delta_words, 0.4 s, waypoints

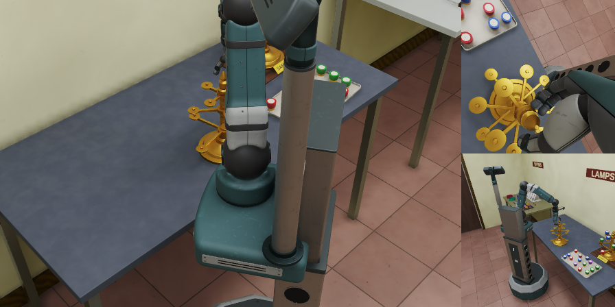R -19 970 1439, -54 80 26, 72 60 -35, 42, tips 15 18 124, 24 76 125, 6 75 125. Base. Camera 1240, 0 66 75, 100 0 0

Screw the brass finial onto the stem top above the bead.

R away 3 ccw 56t500500500i500500500m500500500
